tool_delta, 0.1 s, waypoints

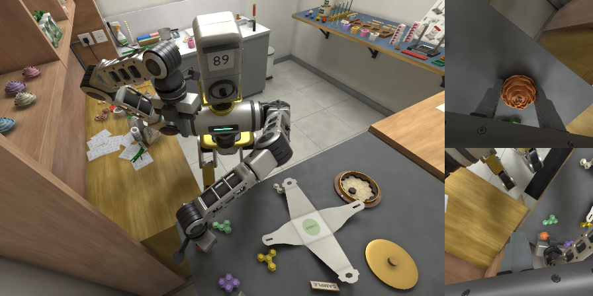R -139 389 412, 0 100 0, 95 0 -33, 0. L -124 702 206, -1 100 0, -75 -1 67, 47. Base. Camera 721, -6 75 66, 100 9 0

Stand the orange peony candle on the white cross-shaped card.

R500501500 L497497455501500501490 B500500500
